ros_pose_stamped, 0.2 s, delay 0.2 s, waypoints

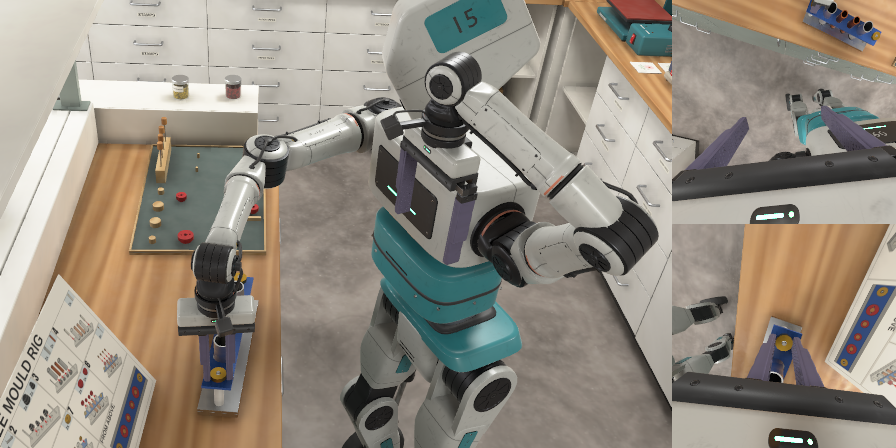R 543 55 102, 0 0 -100, 94 -34 0, 29. L 252 215 455, 0 0 -100, 0 -100 0, 128. Base. Camera 870 970 1169, -41 -69 -60, -88 47 7
right_pose: {position: {x: 0.5434, y: 0.0555, z: 0.1022}, orientation: {x: 0.819, y: 0.573, z: -0.001, w: 0.001}}
right_gripper: {position: 0.0287}
left_pose: {position: {x: 0.2521, y: 0.2151, z: 0.4546}, orientation: {x: 1.000, y: 0.000, z: 0.000, w: 0.001}}
left_gripper: {position: 0.1280}
base: {forward: 0.0000, left: 0.0000, turn_left: 0.000}

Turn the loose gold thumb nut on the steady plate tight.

right_pose: {position: {x: 0.5434, y: 0.0555, z: 0.1022}, orientation: {x: 0.819, y: 0.574, z: -0.001, w: 0.001}}
right_gripper: {position: 0.0429}
left_pose: {position: {x: 0.2526, y: 0.2150, z: 0.4545}, orientation: {x: 1.000, y: 0.000, z: 0.000, w: 0.001}}
